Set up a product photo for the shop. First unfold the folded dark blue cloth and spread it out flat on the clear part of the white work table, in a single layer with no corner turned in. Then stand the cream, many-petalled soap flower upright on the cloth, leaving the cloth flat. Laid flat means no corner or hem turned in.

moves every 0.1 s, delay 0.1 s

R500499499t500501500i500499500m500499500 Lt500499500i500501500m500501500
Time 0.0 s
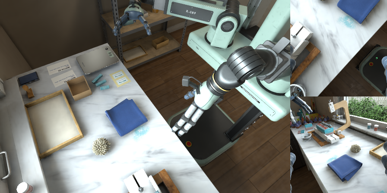C555 R487624425495518402400502505126t500425646i512574647m488574647e514614477 L533628325461592501534513593126t500575645i512426647m488426647e576582336

R500502496502502500500t500512500i500488500m500488500 L501500497500501501500t500488500i500512500m500512500
R500507491504505499500 L504502494501503502500i500512500m500512500
R499515484507508497500t500511499i500489499m500489499 L506503489501505503500t500489500i500511500m500511500
R498522476511510495500t500507499i500490499m500490499 L508504487502506504500t500493499i500511499m500511499
R497527470514509493500t500506500i500489500m500489500 L508504485502507504500t500494500i500511500m500511500
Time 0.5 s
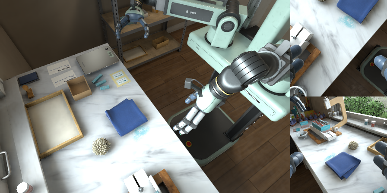C555 R487627422490523403401503511105t500438646i512560647m488560647e516614475 L534628323459591504537513592106t500562646i512439647m488439647e577583334

R496530467517507491500t500506500i500488500m500488500 L509505483502508504500t500494500i500511500m500511500
R496530467518505489500t500506500i500488500m500488500 L510506482502509505500t500494500i500512500m500512500
R496529468519505488500t500507500i500488500m500488500 L511506482502509505500t500493500i500512500m500512500
R496527470519506488500t500508500i500488500m500488500 L511506482503509505500t500492500i500512500m500512500
R497524472518507488500t500509500i500488500m500488500 L511506482503509505500t500491500i500512500m500512500
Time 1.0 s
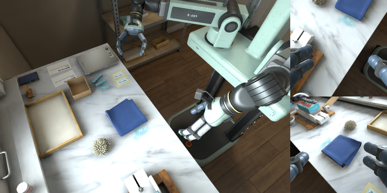C555 R485641408487548413403514522079t500447646i512543647m488543647e518614460 L538631316454588512547513587079t500553646i512456647m488456647e583586325

R497522475518509490500t500509500i500488500m500488500 L510506481503508505500t500491500i500512500m500512500
R497520476518511491500t500509500i500488500m500488500 L510506482502508505500t500491500i500512500m500512500
R498519478518512493500t500509500i500495500m500495500 L510506483502508505500t500491500i500505500m500505500
R498517479518513494500t500511500i500495500m500495500 L509506484502508505500t500489500i500505500m500505500
R498516480518514496500t500512500 L508505485502507505500t500488500i500503500m500503500
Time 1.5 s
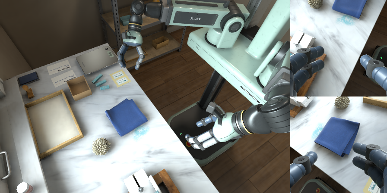C555 R484651398484571431410519540051t500461646i512529647m488529647e518611444 L542634309450584521557514581052t500540646i512471647m488471647e588590315

R498516480517515497500t500501500i500499500m500499500 L507504487501506504500t500492500i500501500m500501500
R499516480517515499500t500507498i500492498m500492498 L506503490501505503500t500493498i500508498m500508498
R499516481516516500500t500505500i500499500m500499500 Lt500496500i500501500m500501500
R499516481516516501500t500509498i500495499m500495499 Lt500492498i500506499m500506499
R498516481515517501500t500515497i500491498m500491498 Lt500501501i500498501m500498501
